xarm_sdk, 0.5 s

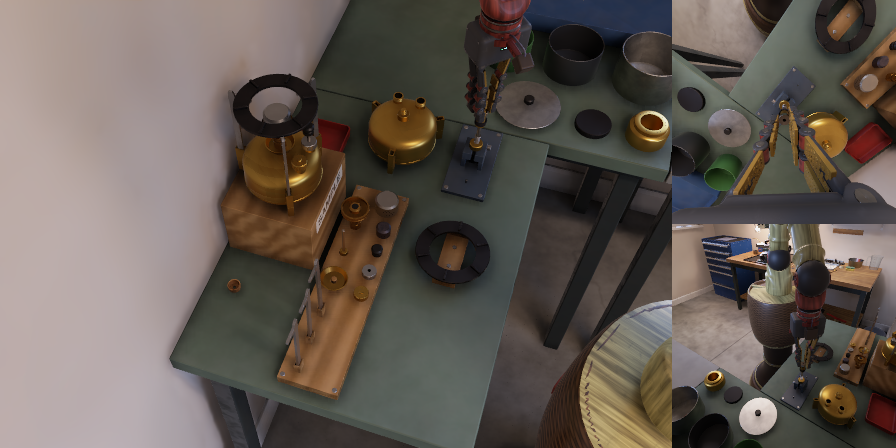R 578 -228 161, 0 0 -100, 38 93 0, 16. Camera 83 616 1162, 41 -40 -82, -71 -70 -2
arm.set_servo_cartesian([577.8, -228.2, 160.5, -179.9, 0.1, 157.8])
arm.set_gripper_position(103)

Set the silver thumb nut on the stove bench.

arm.set_servo_cartesian([577.2, -227.8, 163.5, -180.1, 0.1, 204.1])
arm.set_gripper_position(78)
